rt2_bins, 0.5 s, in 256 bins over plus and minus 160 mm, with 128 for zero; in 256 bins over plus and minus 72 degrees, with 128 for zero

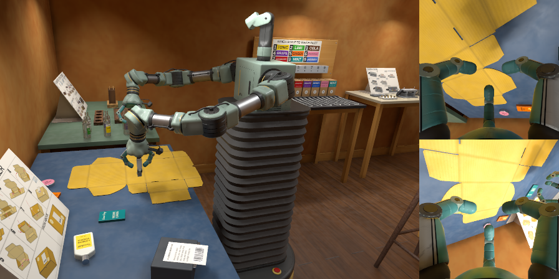R 622 -165 199, 12 50 -86, 30 81 51, 44, tips 0 -30 132, 26 15 132, -26 15 132. L 617 154 108, 0 -23 -97, 1 97 -23, 44, tips 0 30 133, 26 -15 133, -26 -15 132. Base. Camera 692 1283 660, -29 -89 -35, -95 30 5

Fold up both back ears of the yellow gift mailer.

0 124 105 139 114 129 143 174 128 128 128 128 128 128 128 128 128 128 128 128 128 128 128 174 128 128 128 128 128 128 128 128 128 128 128 128
